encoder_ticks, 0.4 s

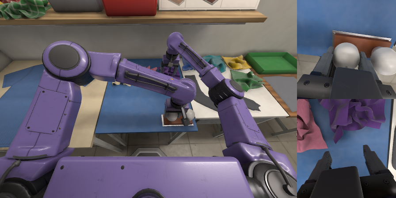R joints 81 17 111 56 -64 -125 81, 638 -133 89, 1 0 -100, -2 -100 0, 75. L joints 116 -5 73 99 -43 -82 117, 332 -124 80, 0 0 -100, -2 -100 0, 58. Torso joints 623. Base. Head 0 57. Camera 119 0 565, 54 0 -84, 0 -100 0
2971,2242,3315,2689,1317,629,2966,75,3365,1996,2881,3169,1564,1117,3379,58,623,0,0,2048,2048,2701

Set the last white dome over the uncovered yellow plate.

2971,2241,3316,2685,1317,629,2964,75,3358,1993,2874,3169,1554,1126,3377,53,623,0,0,2048,2050,2701
